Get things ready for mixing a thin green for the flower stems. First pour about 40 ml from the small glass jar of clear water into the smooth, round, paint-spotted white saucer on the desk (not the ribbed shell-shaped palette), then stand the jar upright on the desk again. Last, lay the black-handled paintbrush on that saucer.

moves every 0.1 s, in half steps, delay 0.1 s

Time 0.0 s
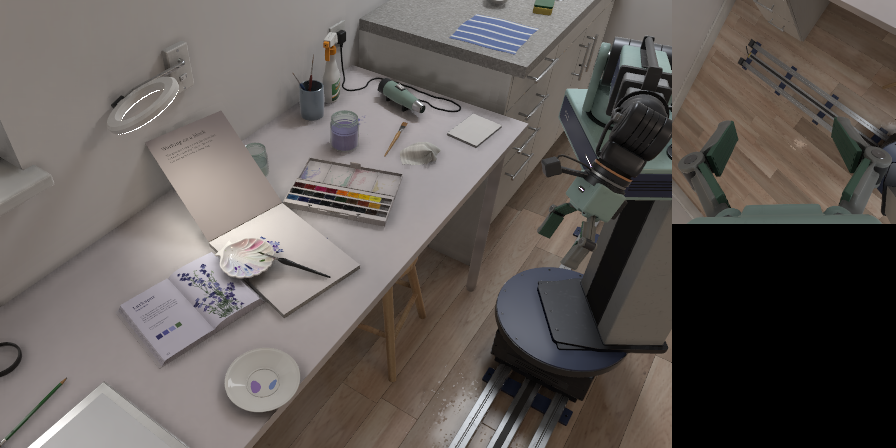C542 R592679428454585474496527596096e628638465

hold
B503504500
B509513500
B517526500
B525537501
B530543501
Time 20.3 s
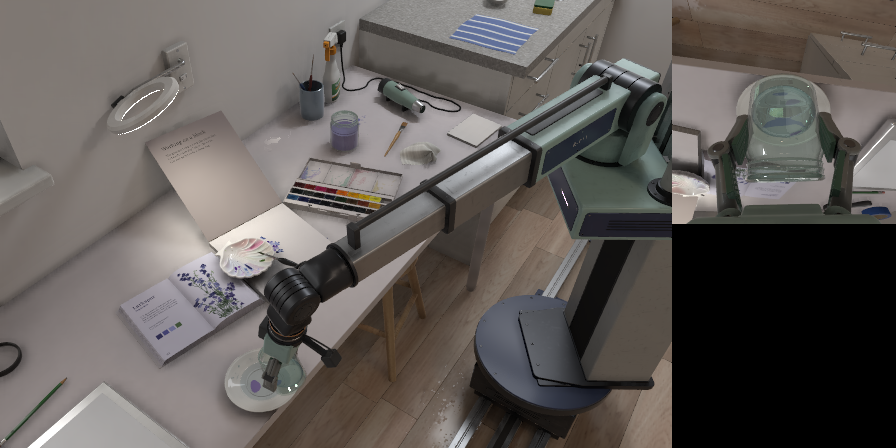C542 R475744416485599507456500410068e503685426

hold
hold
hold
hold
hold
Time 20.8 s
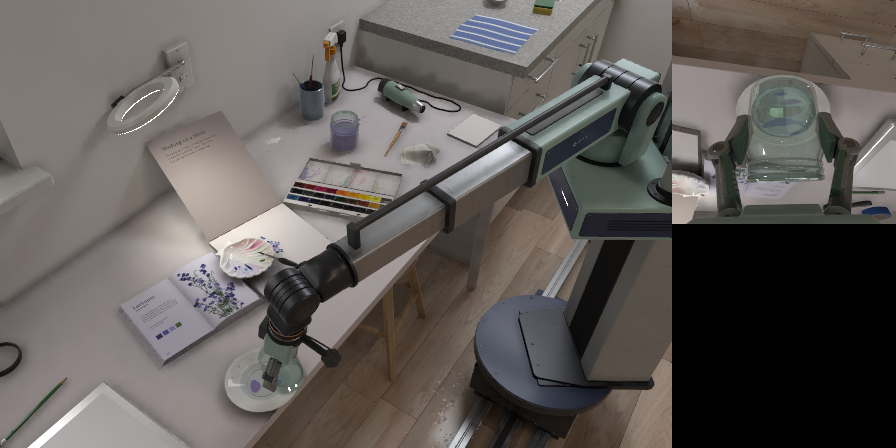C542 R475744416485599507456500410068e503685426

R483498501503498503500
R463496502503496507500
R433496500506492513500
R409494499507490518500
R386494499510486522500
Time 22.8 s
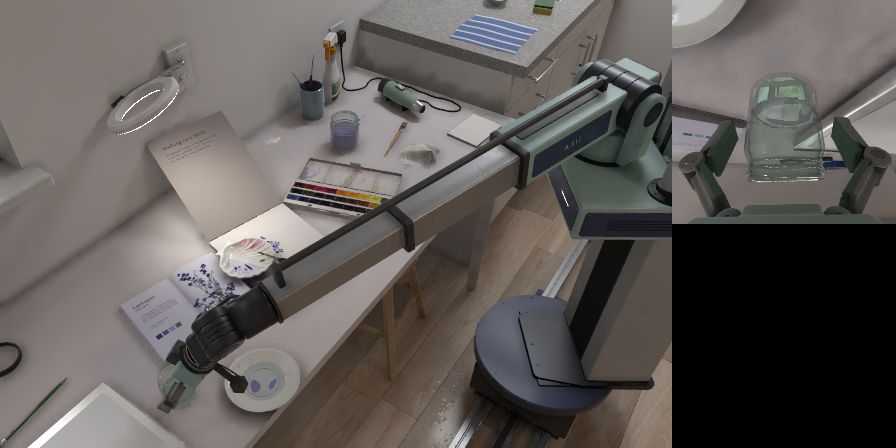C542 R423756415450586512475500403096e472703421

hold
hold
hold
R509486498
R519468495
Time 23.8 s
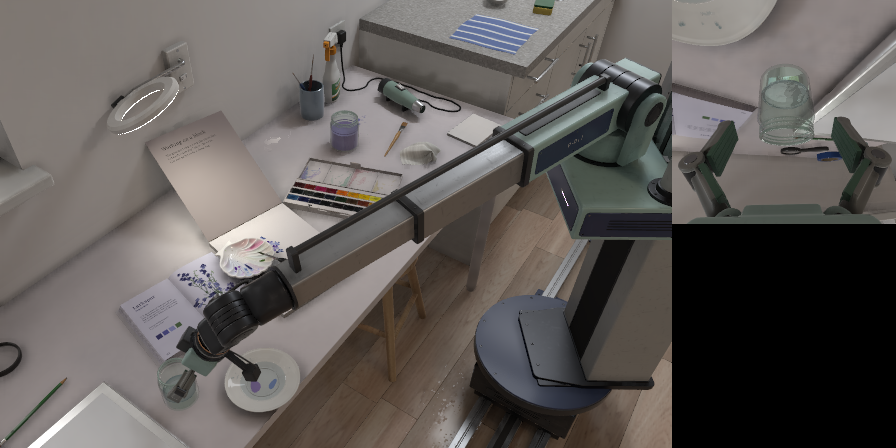C542 R431743414450586512475500403096e479693421

R557462580501502502500
R560472600
R562476609
R563480614
R564484615501502502500
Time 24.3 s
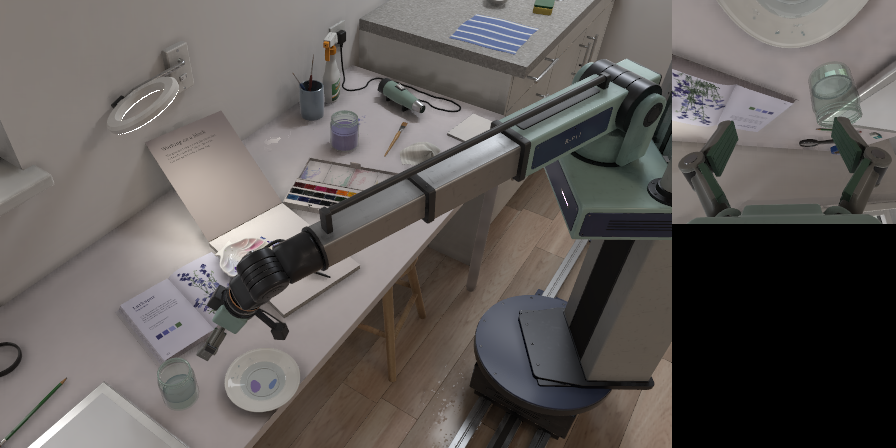C542 R443736433450586513475500403096e492685436

R564490615
R564494615501502502460
R564500618501502502460
R565504617501502502460
R565510617501502502460
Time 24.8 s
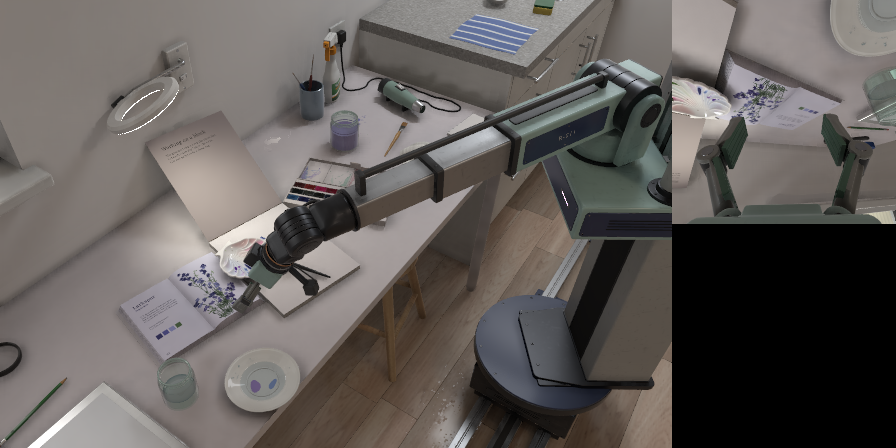C542 R457734458449585514474500404067e507684459

R564516615
R563520616
R563522614500502500500
R558520605
R551518590501502502500
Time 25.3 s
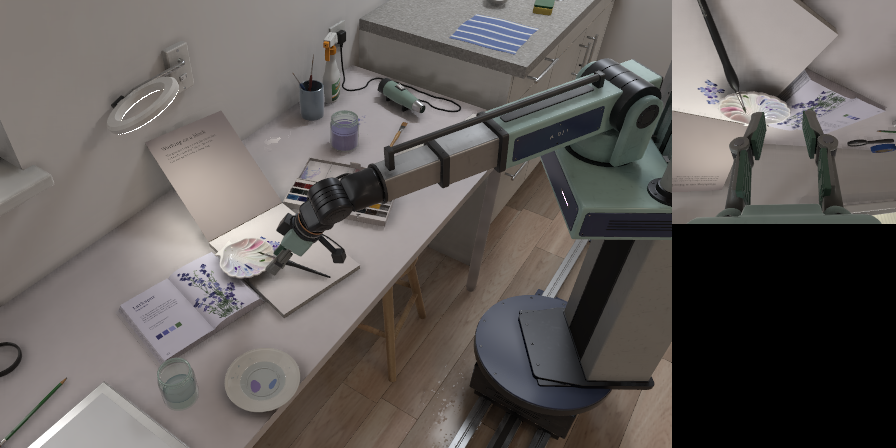C542 R471738483448584514473500404040e522686482

R539516568
R529512549
R514506527
hold
hold
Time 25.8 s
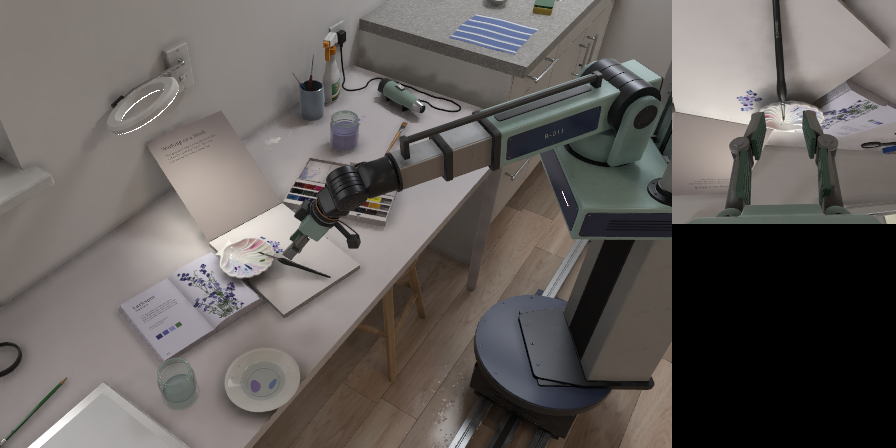C542 R478740495448584515472500404040e531689494

hold
R498514501
R494530502
R493548503
R491558505
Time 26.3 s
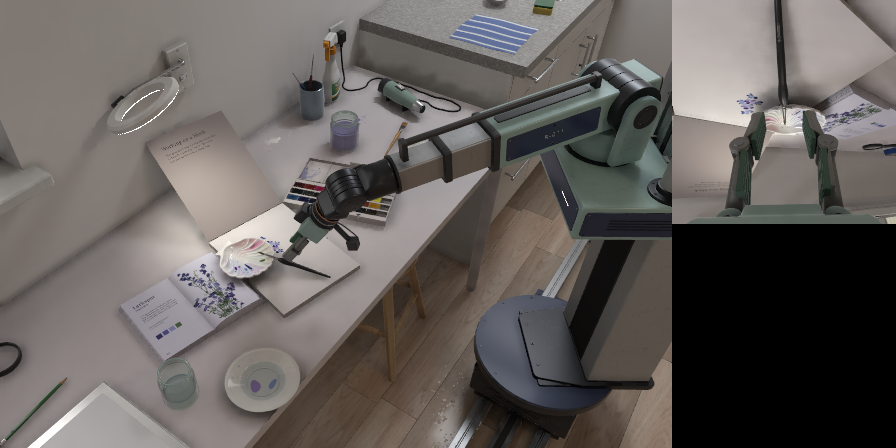C542 R477743496448584515472500404040e530691495

R491554505
R493544503
R493532501
R496524501500500500460
R497518500
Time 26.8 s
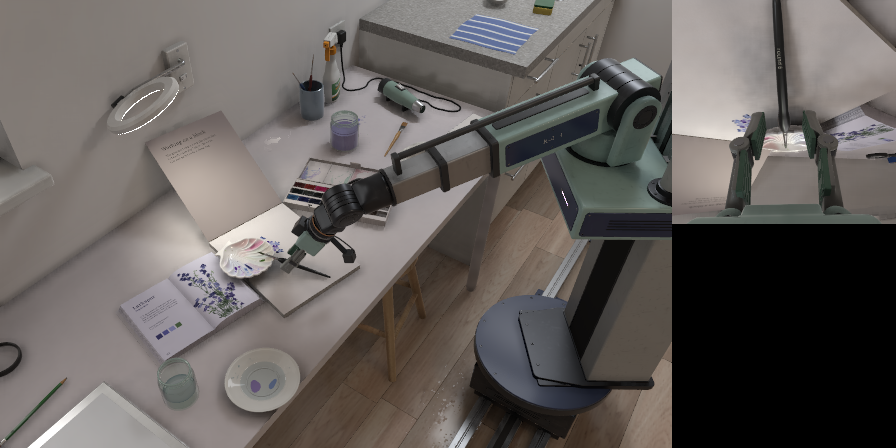C542 R475753496448584515472500404040e528699495

R498510501
hold
hold
hold
hold
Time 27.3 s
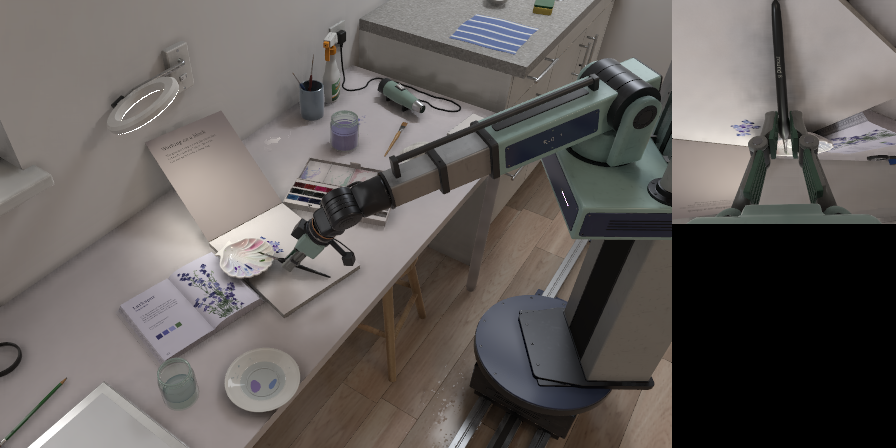C542 R475755497448584515472500404012e528701495

hold
R499484496500498500500
R498466488499496498500
R497446474497492497500
R496440457499488496500
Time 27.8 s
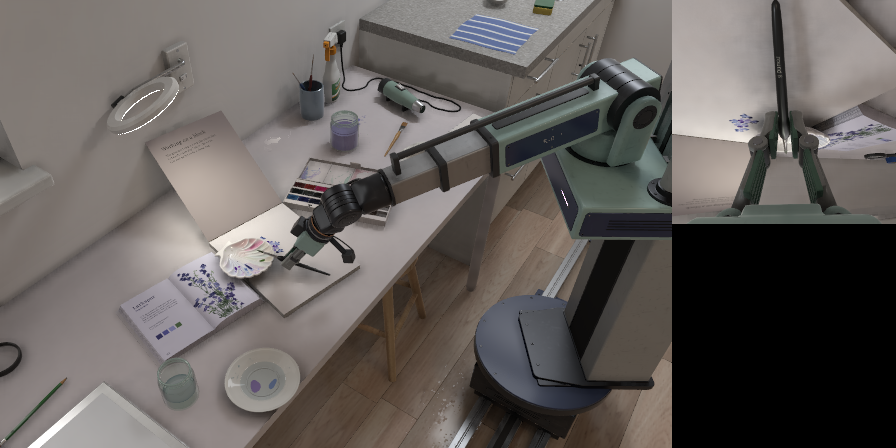C542 R475751495448584514473500404012e528699495

R493454431499482493500
R491474409498474488500
R487490388497466487500
R485500373497462484500
R486502365499460483500
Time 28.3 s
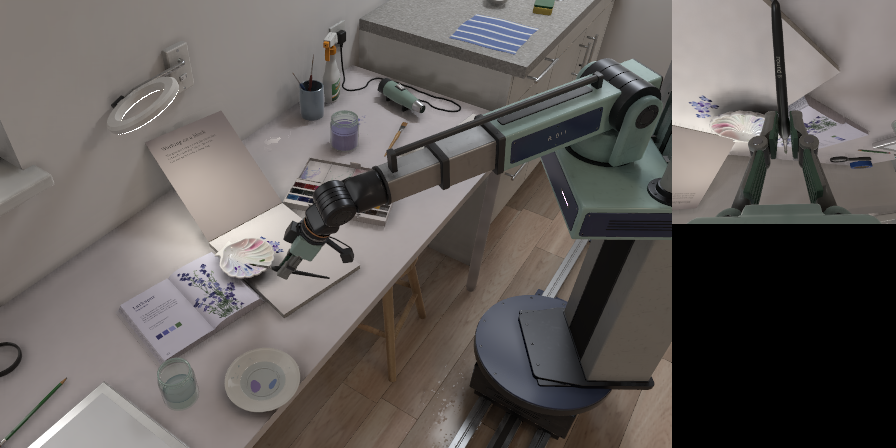C542 R473744478452588505491500400012e524691486

R487502362499458483500
R487502362499458483500
R487504362502458483500
R487508362502460483500
R486512365503462485500
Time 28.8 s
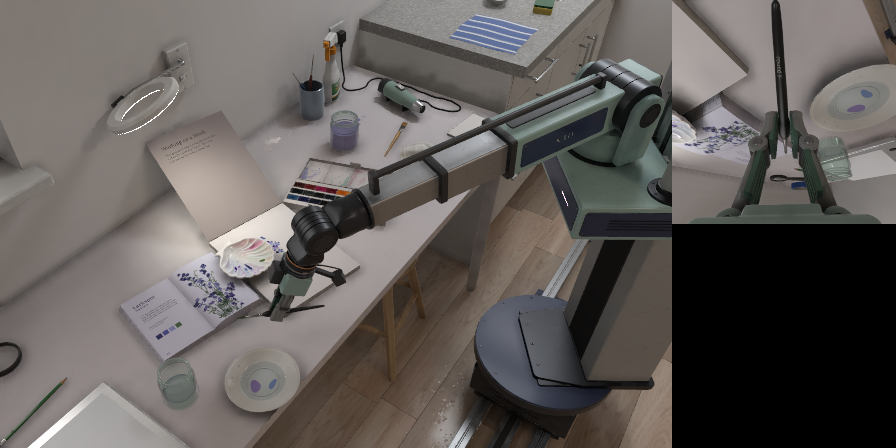C542 R470745448464593493521500402012e514689466

R486520378503468488500
R490526395502474490500
R493526421502482493500
R495522445501488494500
R496514470500494497500
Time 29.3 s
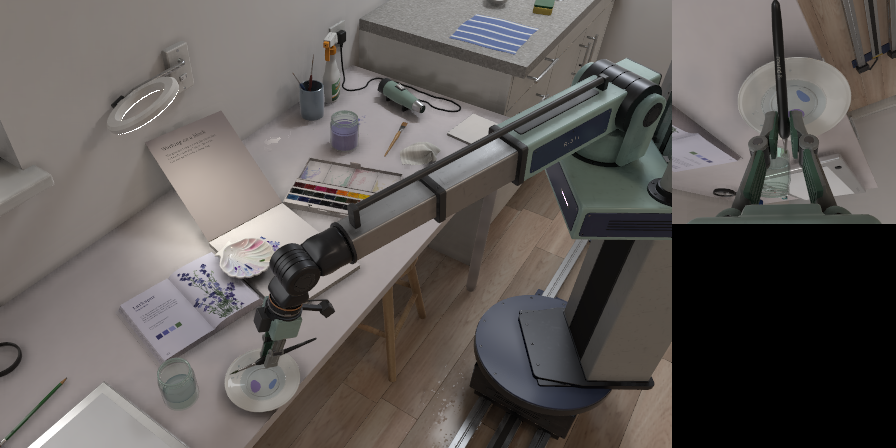C542 R468749425474596489541500409012e504691446

hold
R500502497
hold
hold
hold
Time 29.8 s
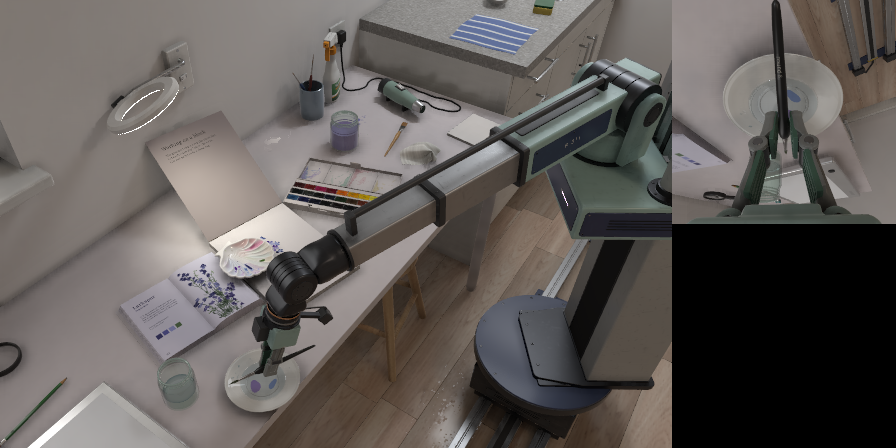C542 R468751423475596488542500409012e503693442

R500512500
R500524500
R500530500
R500528500
R501524502
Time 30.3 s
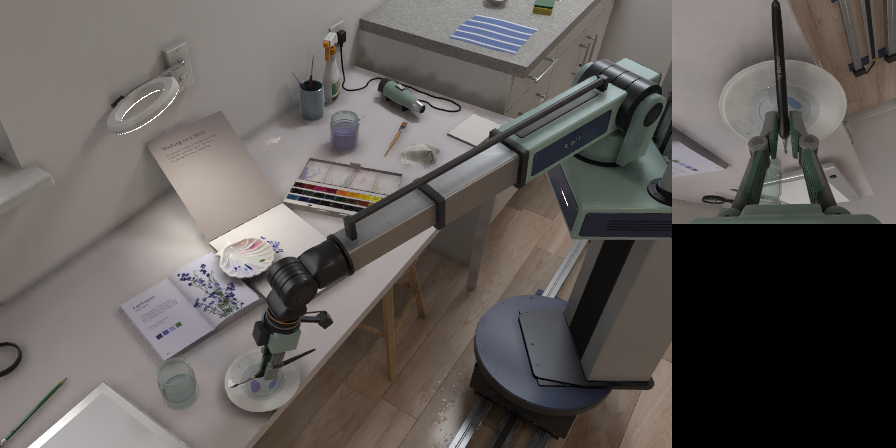C542 R468754423475596488542500409012e503695442

R500520500500500500514
hold
R498506501
hold
hold
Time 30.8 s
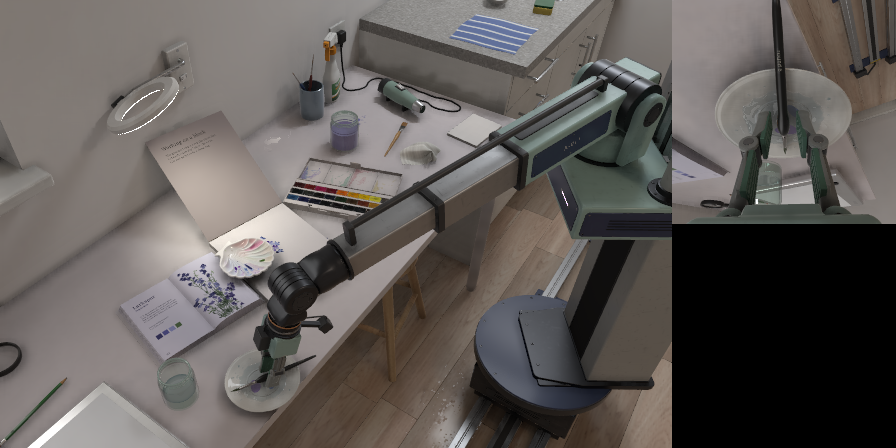C542 R468757423475596488542500409026e503699442

R500500500
hold
hold
R504486502
R508468504500500500540
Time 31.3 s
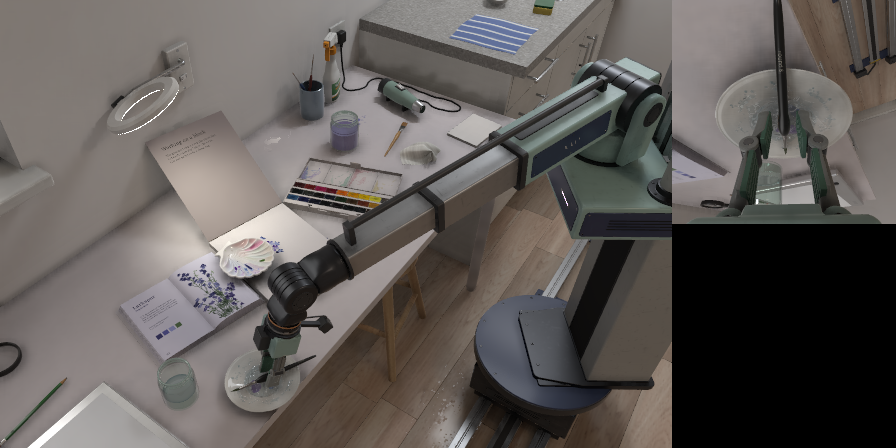C542 R468757423475596488542500409026e503699442

R516444507498500501540
R523426510498500504540
R533410515496500511540
R539404517493500516540
R541406519492500519529
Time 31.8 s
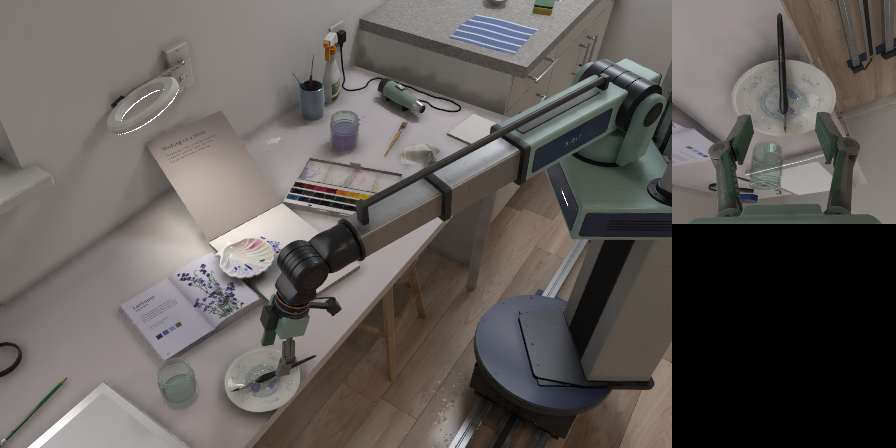C542 R472743425472595487542500409072e508689445

R537418517492500519500
R528436513494500515500
R520456509495500509500
R511476504497500505500
R504490502
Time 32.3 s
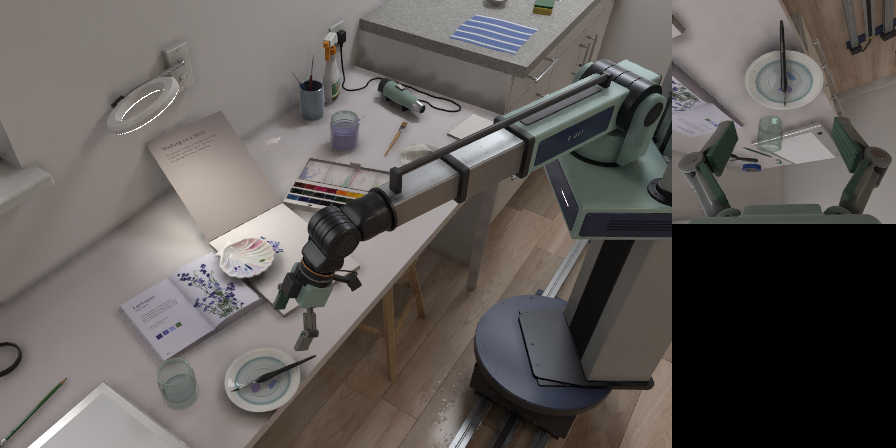C542 R479728428461590482542500409096e521677451

hold
hold
hold
hold
hold
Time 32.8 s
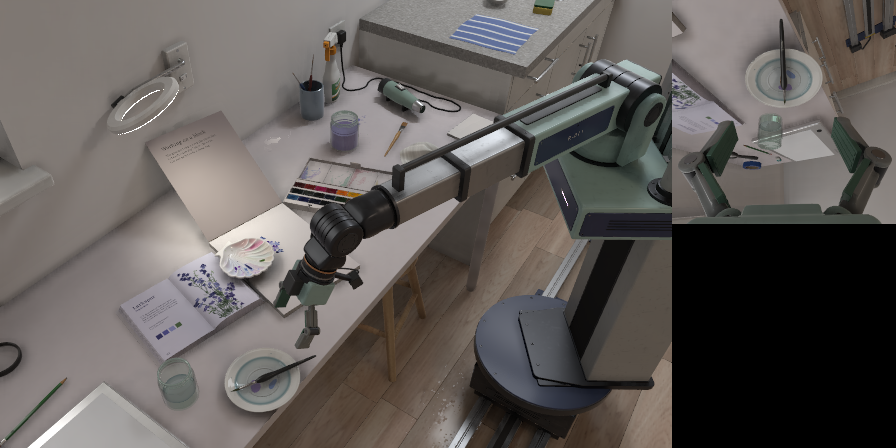C542 R479728428461590482542500409096e523676452

hold
hold
hold
hold
hold
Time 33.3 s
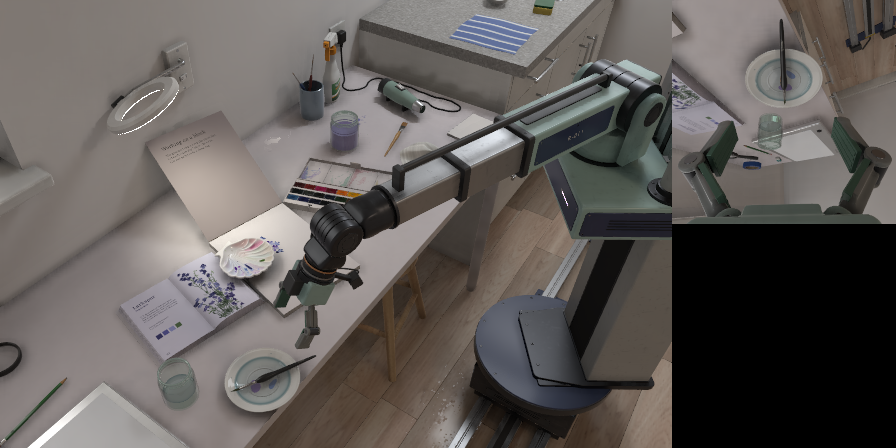C542 R479728428461590482542500409096e523676452

hold
hold
hold
hold
hold
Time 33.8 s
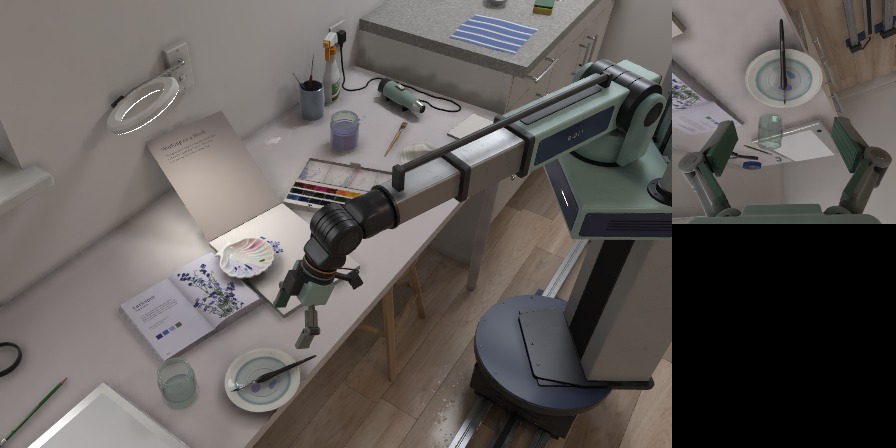C542 R479728428461590482542500409096e523676452

hold
hold
hold
hold
hold
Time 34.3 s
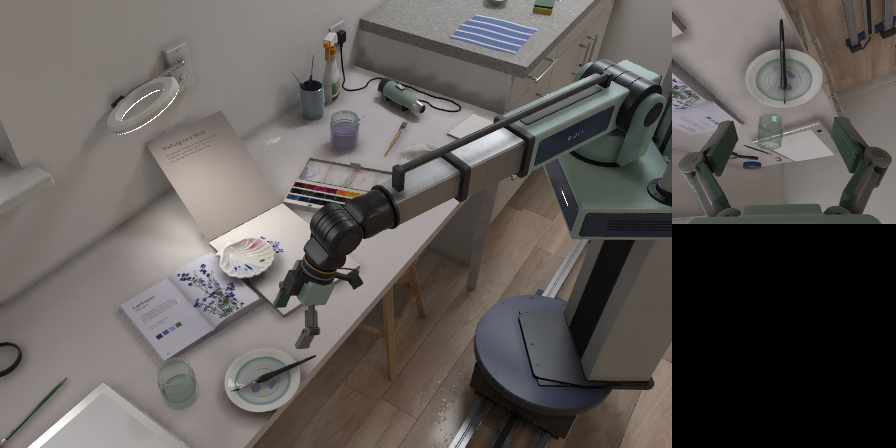C542 R479728428461590482542500409096e523676452

hold
hold
hold
hold
hold
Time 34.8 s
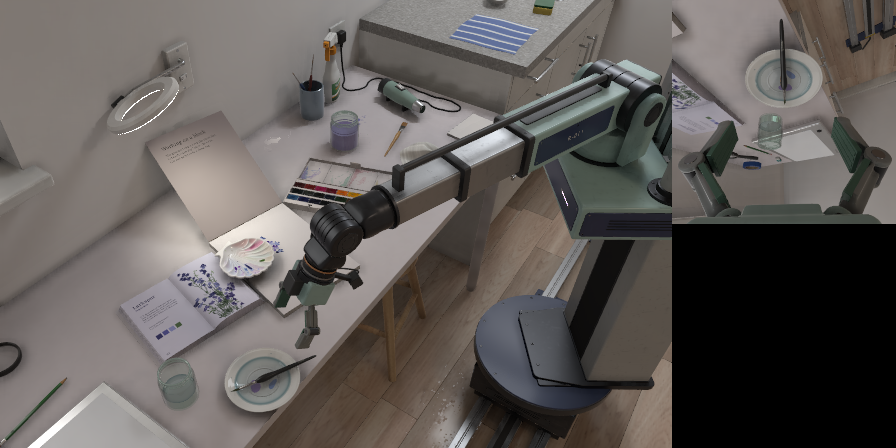C542 R479728428461590482542500409096e523676452

done
